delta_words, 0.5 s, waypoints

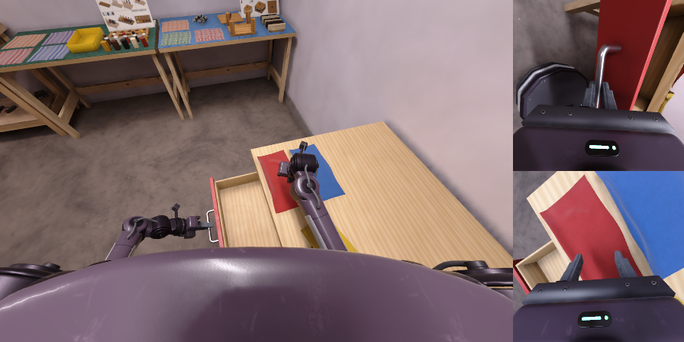R 134 622 363, -4 93 36, 98 11 -18, 60. L -213 790 195, 68 71 19, 68 -71 19, 12. Base. Head 0 58. Camera 1498, 0 85 53, 100 0 0

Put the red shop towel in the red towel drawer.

R left 8 down 18 away 14 tipnear 6 cw 31 tipleft 9 L left 1 near 1 tipaway 0 close 11 B500500500
